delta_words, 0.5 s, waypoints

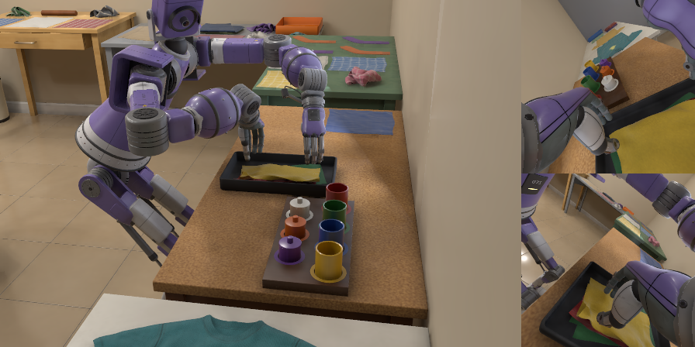R -50 643 1460, 0 100 0, 18 0 98, 37, tips 15 21 124, 21 72 125, 4 73 125, -13 73 122. L 124 645 1429, 0 100 0, 1 0 100, 36, tips 15 -21 124, 21 -72 125, 4 -72 125, -13 -73 121. Base. Camera 1541, -1 44 90, 100 2 0

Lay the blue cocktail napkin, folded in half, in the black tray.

R up 23 tipaway 0 open 1t500500500i500501500m500500500r500499500 L up 24 open 1t500501500i500500500m500500500r500500500 B500500500
